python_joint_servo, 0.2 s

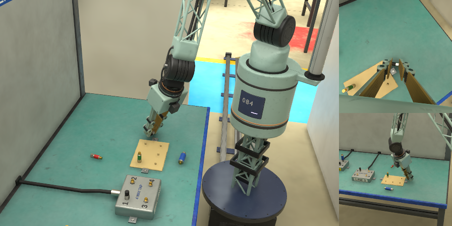R joints 6 43 122 -54 27 146, 650 -188 918, -6 -37 -93, -98 18 -1, 25. Torso joints 197. Base. Camera 1625 582 1771, -69 -49 -53, -60 80 5
arm.servo_j([0.098, 0.744, 2.127, -0.951, 0.480, 2.548])
arm.gripper.move(0.025)
torso.move(0.197)
base.move(0.000, 0.000, 0.000)

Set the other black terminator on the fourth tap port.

arm.servo_j([0.139, 0.750, 2.049, -0.821, 0.535, 2.446])
arm.gripper.move(0.000)
